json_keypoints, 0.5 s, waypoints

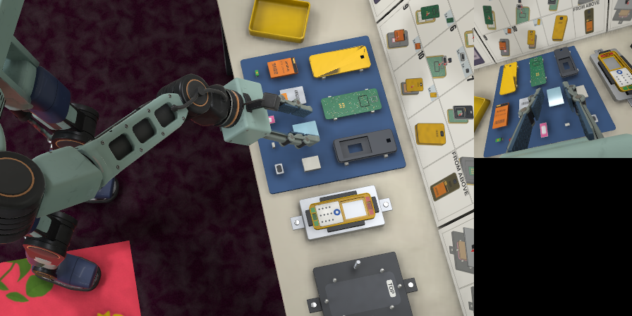R 622 56 869, 67 25 -70, 37 -93 1, 46. Camera 654 -508 2194, -10 34 -94, 98 18 -4
{"arm": {"points": [541.5, 25.0, 952.8, 609.6, 86.5, 868.7, 633.9, 24.7, 869.4]}}

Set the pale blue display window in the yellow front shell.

{"arm": {"points": [540.6, 25.2, 937.1, 608.6, 86.9, 853.0, 633.0, 25.2, 853.7]}}
